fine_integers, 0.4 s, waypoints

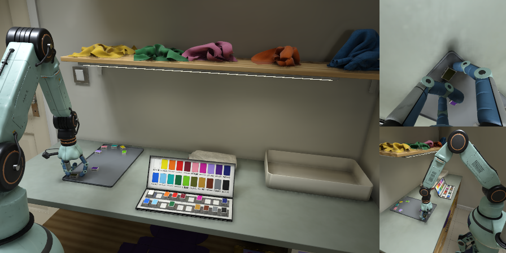R 414 106 842, -1 0 -100, 98 19 -1, 46, tips 0 28 102, 28 16 147, -28 16 147. Base. Camera -494 -592 1476, 91 20 -36, 22 -98 2
41430,10614,84163,-20004,-24145,59,4565,0,2835,10245,2765,1587,14663,-2817,1568,14652,0,0,0

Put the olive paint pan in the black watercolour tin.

41442,10597,84199,-19848,-24323,92,3378,0,2832,10222,1965,1187,14663,-2017,1168,14652,20,47,-3
